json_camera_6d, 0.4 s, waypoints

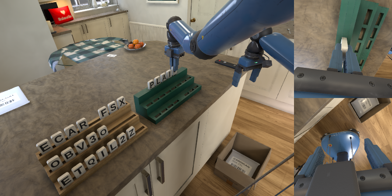R 466 -81 801, 6 79 61, 95 -24 22, 94. L 150 -165 919, 8 81 57, 69 37 -62, 11. Base. Camera 549, -8 -81 -57
{"right": {"position": [0.466, -0.081, 0.801], "rotation": [-0.315, -0.562, 0.765, 0.947, -0.235, 0.217], "gripper": 0.094}, "left": {"position": [0.150, -0.165, 0.919], "rotation": [0.717, -0.449, 0.534, 0.693, 0.368, -0.620], "gripper": 0.011}, "base": [0.000, 0.000, 0.000]}

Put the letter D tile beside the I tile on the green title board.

{"right": {"position": [0.466, -0.081, 0.801], "rotation": [-0.315, -0.562, 0.765, 0.947, -0.235, 0.217], "gripper": 0.094}, "left": {"position": [0.150, -0.158, 0.924], "rotation": [0.717, -0.449, 0.534, 0.693, 0.369, -0.620], "gripper": 0.000}, "base": [0.000, 0.000, 0.000]}
